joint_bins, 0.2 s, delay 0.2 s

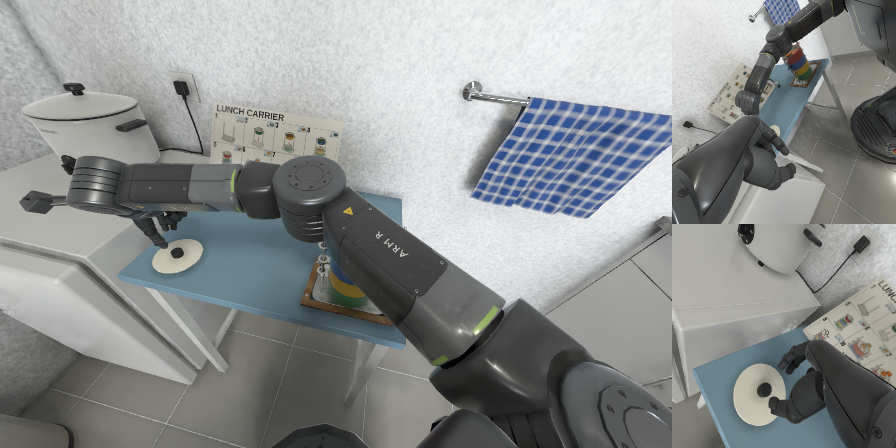R joints 104 -7 -98 53 -116 76 -102, 655 78 881, 0 0 -100, 97 -23 0, 43, tips 15 18 124, 23 76 125, 6 77 125, -10 40 66, -21 39 59. L joints 132 74 -87 95 132 -96 -40, 393 338 1102, 0 -1 -100, -25 97 -1, 5, tips 15 -32 124, 15 -62 126, 6 -43 74, -10 -40 66, -22 -39 59. Torso joints 192. Base. Head -31 35. Camera 144 -43 1282, 61 -43 -67, -52 -85 8

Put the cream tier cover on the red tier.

116 129 134 128 113 128 130 116 128 128 128 128 128 128 128 128 128 128 128 128 128 128 128 128 128 128 128 128 128 128 15 128 128 128 128 128 128 128 128 128 128 128 128 128 128 128 127 128 128 128 128 128
